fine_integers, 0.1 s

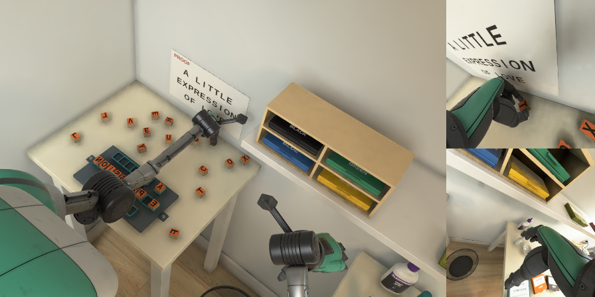R 544 -54 273, 0 0 -100, 100 0 0, 96, tips 15 -12 123, 21 106 124, 4 106 125, -13 107 122, -28 104 102. L 641 489 26, 19 -7 -98, -33 -94 0, 11, tips 15 -28 124, 15 -65 126, 6 -43 74, -10 -40 66, -22 -40 59. Base. Camera 132 -235 1060, 39 50 -77, 87 -47 13
54369,-5384,27298,-22212,-22212,7,9600,1496,-1203,12307,2111,10564,12424,395,10632,12533,-1254,10667,12163,-2815,10435,10223,64114,48887,2645,30450,-5218,3177,1060,1530,-2847,12450,1511,-6483,12557,631,-4330,7431,-1022,-3982,6594,-2157,-3953,5937,0,0,0

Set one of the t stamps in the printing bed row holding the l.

54351,-5375,27311,-22213,-22217,4,9600,1492,-1200,12307,2112,10562,12425,393,10631,12533,-1256,10666,12164,-2816,10434,10224,64138,48892,2300,30457,-5223,3195,486,1530,-3247,12450,1611,-5883,12557,607,-4339,7378,-1027,-3975,6581,-2088,-3965,5887,15,-16,-3
